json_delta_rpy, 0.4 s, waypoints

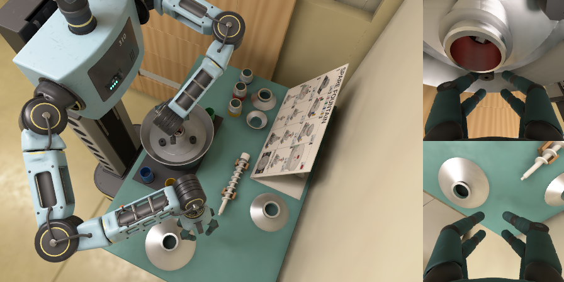R 484 -268 171, 17 -17 -97, 72 70 0, 29, tips 18 -22 131, 19 23 131, -19 22 131, -19 -22 131. L 227 57 150, -29 51 -81, -87 -50 0, 34, tips 19 21 131, 19 -29 133, -19 -21 131, -19 21 131. Base. Camera 570 -400 1143, -16 38 -91, 91 42 1

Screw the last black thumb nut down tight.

{"right": {"position": {"x": 0.1, "y": -1.2, "z": -0.5}, "rotation": {"roll": 0.1, "pitch": -0.2, "yaw": 0.3}, "thumb": {"thumb_x": 0.8, "thumb_y": 0.9, "thumb_z": -0.9}, "index": {"index_x": 0.0, "index_y": -0.8, "index_z": -0.1}, "middle": {"middle_x": 0.0, "middle_y": 0.3, "middle_z": 0.1}, "ring": {"ring_x": 0.0, "ring_y": -0.3, "ring_z": 0.1}}, "left": {"position": {"x": 28.4, "y": -2.0, "z": -0.2}, "rotation": {"roll": -0.8, "pitch": -0.3, "yaw": 0.0}, "grip": 0.22, "thumb": {"thumb_x": 0.0, "thumb_y": 0.1, "thumb_z": 0.0}, "index": {"index_x": 0.0, "index_y": 7.8, "index_z": -1.5}, "middle": {"middle_x": 0.0, "middle_y": -0.2, "middle_z": -0.1}, "ring": {"ring_x": 0.0, "ring_y": -0.4, "ring_z": 0.3}}, "base": {"forward": 0.2, "left": 0.2, "turn_left": 0.0}}
